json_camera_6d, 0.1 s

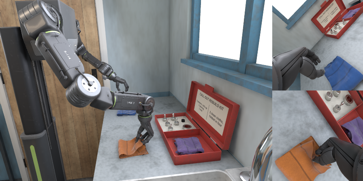R 13 244 864, -55 83 6, 78 49 40, 0, tips 13 31 105, 18 42 106, 3 40 106, -11 38 103, -23 39 92. L -91 8 1264, 19 95 27, -98 16 13, 23, tips 13 -22 104, 17 -57 105, 3 -57 105, -11 -57 102, -23 -58 92. Base. Camera 514, -5 -96 -28
{"right": {"position": [0.013, 0.244, 0.864], "rotation": [-0.302, -0.261, 0.917, 0.779, 0.487, 0.395], "gripper": 0.000, "thumb": [0.013, 0.031, 0.105], "index": [0.018, 0.042, 0.106], "middle": [0.003, 0.040, 0.106], "ring": [-0.011, 0.038, 0.103], "little": [-0.023, 0.039, 0.092]}, "left": {"position": [-0.091, 0.008, 1.264], "rotation": [-0.077, 0.284, -0.956, -0.979, 0.158, 0.126], "gripper": 0.023, "thumb": [0.013, -0.022, 0.104], "index": [0.017, -0.057, 0.105], "middle": [0.003, -0.057, 0.105], "ring": [-0.011, -0.057, 0.102], "little": [-0.023, -0.058, 0.092]}, "base": [0.000, 0.000, 0.000]}

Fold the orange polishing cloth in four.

{"right": {"position": [0.014, 0.246, 0.865], "rotation": [-0.294, -0.260, 0.920, 0.810, 0.443, 0.384], "gripper": 0.000, "thumb": [0.014, 0.046, 0.099], "index": [0.017, 0.034, 0.103], "middle": [0.004, 0.036, 0.103], "ring": [-0.011, 0.039, 0.103], "little": [-0.023, 0.039, 0.092]}, "left": {"position": [-0.091, 0.008, 1.264], "rotation": [-0.077, 0.283, -0.956, -0.979, 0.158, 0.126], "gripper": 0.023, "thumb": [0.013, -0.021, 0.104], "index": [0.018, -0.057, 0.105], "middle": [0.003, -0.056, 0.105], "ring": [-0.011, -0.057, 0.102], "little": [-0.023, -0.058, 0.092]}, "base": [0.000, 0.000, 0.000]}
